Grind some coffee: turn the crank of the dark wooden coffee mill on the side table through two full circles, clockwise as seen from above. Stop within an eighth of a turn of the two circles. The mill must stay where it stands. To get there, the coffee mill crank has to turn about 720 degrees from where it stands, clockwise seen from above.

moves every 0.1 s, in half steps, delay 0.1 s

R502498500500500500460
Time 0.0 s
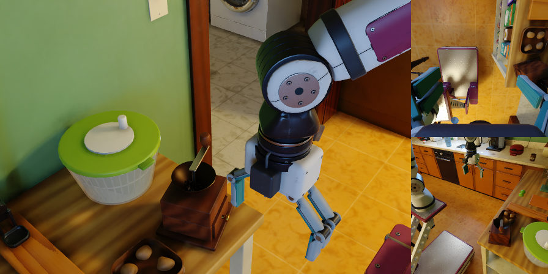C539 R521618350500600501425500566120e601520351

R496500516500500500460
R486504537500500500460
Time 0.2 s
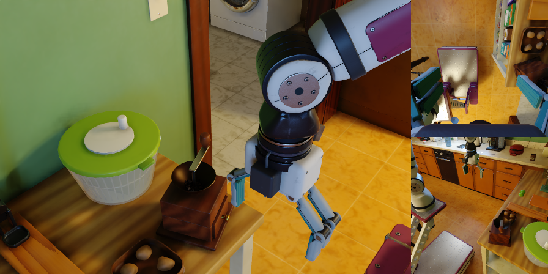C539 R521619350500600501425500566118e601520351

R475508566500500500460
R468512587500500500460
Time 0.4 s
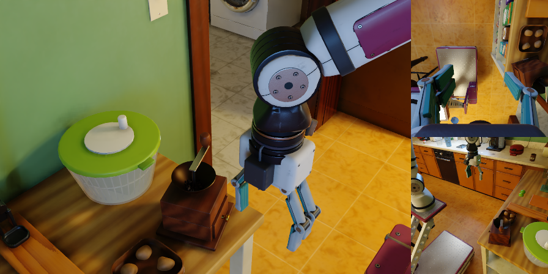C539 R519619355500600500425500566080e599521351

R465516601500500500460
R462516602500500502460
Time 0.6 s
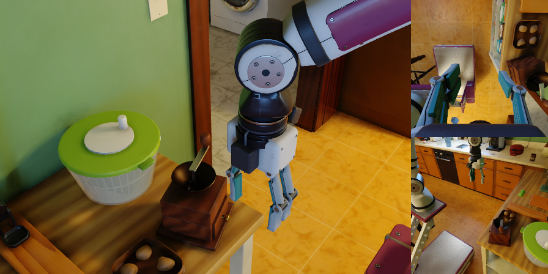C539 R514622368501600500425500566043e592523352

R462516602500500502460
R463516598500500502473
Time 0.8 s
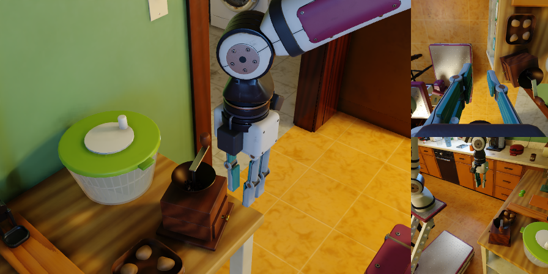C539 R511623377500600500425500566024e589524353

R463518600
R463520600
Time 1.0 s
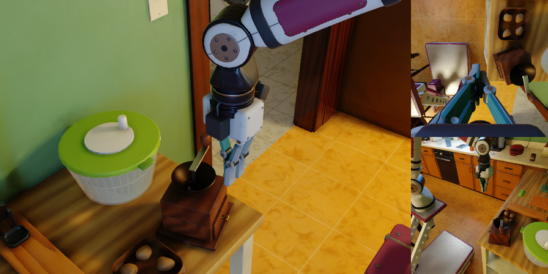C539 R507625388500600500425500566000e582526356

R463520600
R463522600
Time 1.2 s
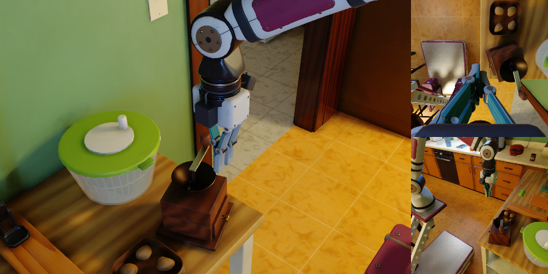C539 R503628399500600499425501566000e575530360

R465522599
R465524599
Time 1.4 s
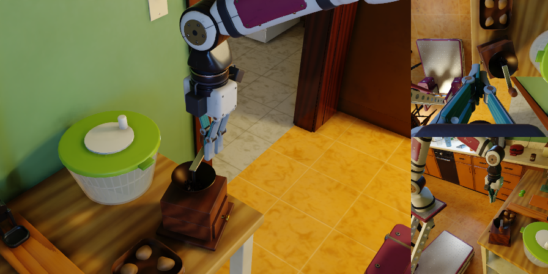C539 R499631410500600499425501566000e569534365

R463526596
R463530598
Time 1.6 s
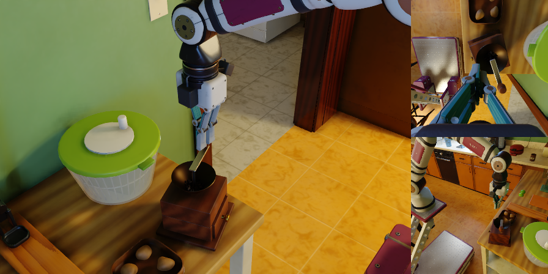C539 R495634420500600499425501566000e563539370

R465530593
R471530579
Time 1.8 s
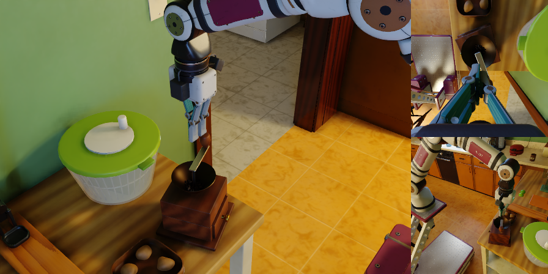C539 R491637431501600499425501566000e557546377

R477528566
R483522546
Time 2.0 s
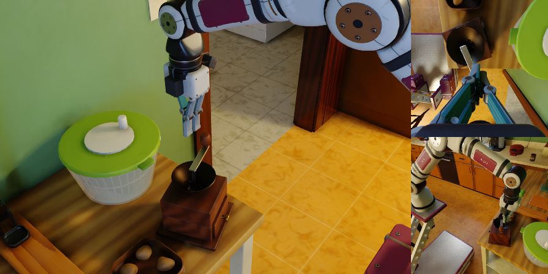C539 R487642441501600499425501566000e551555386

R491512527
hold
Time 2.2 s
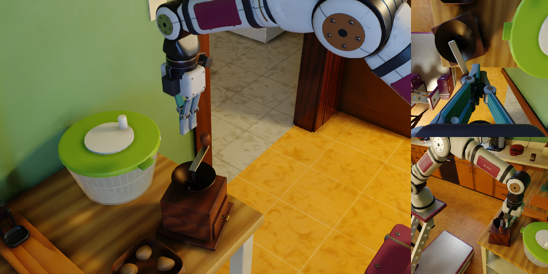C539 R486643444501600500425501566000e550557388

hold
hold
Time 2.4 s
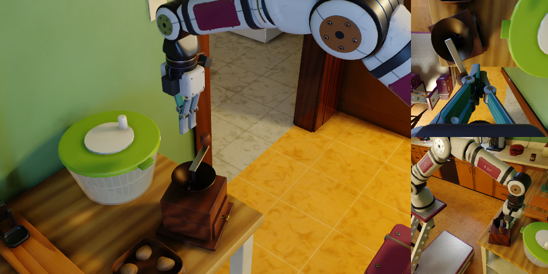C539 R486644445500600500425500566000e549558389

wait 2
R502494498
hold
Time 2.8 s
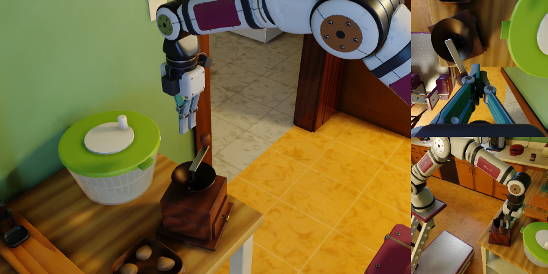C539 R486644445500600500425500566000e550558389

R502494498
hold
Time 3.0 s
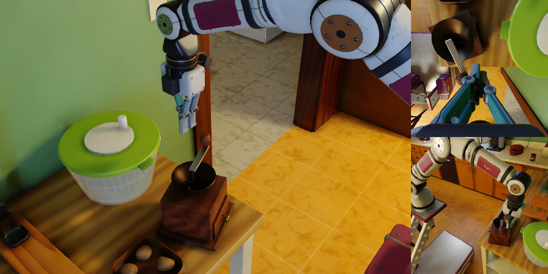C539 R486643445500600500425500566000e550558388

hold
R503516508
R506536517
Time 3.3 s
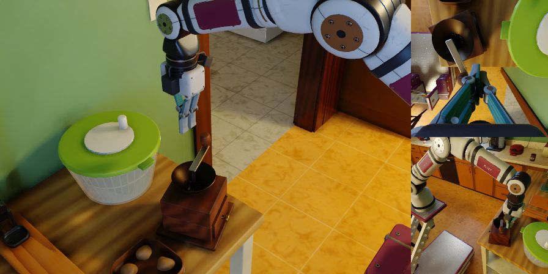C539 R486643445500600500425500566000e550558388

R514546516
R523540509
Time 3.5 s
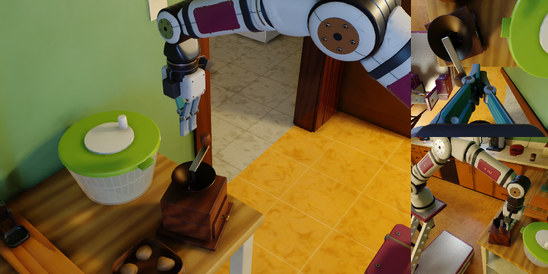C539 R487647446500600500425500566000e549560390

R534526502
R542510499
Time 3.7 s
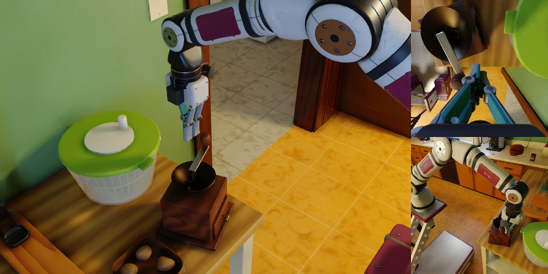C539 R489652448500600500425500566000e549560391

R557500492
R570498482
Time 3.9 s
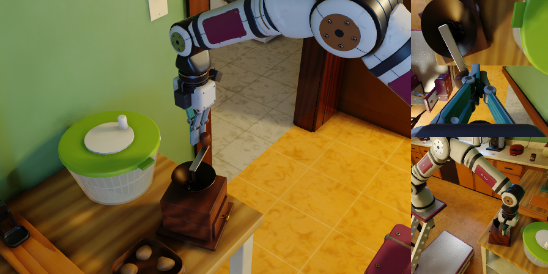C539 R493654447500600500425500566000e551558391

R577496460
R577496438
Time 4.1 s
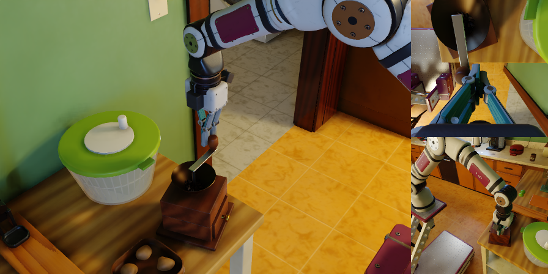C539 R500654446500600500425500566000e555553389

R558496418
R537496406
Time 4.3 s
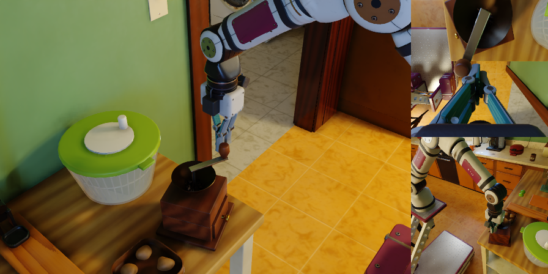C539 R508654439499600500425499566000e560546385

R508496396
R485496400e501484442
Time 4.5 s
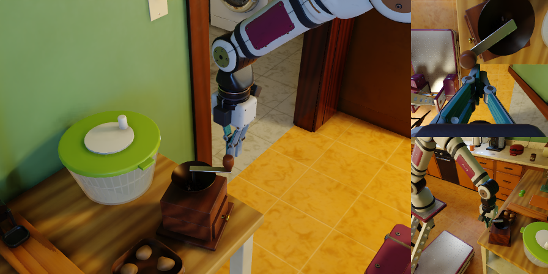C539 R512654429499600500425499566000e563541379

R460498407
R439498417
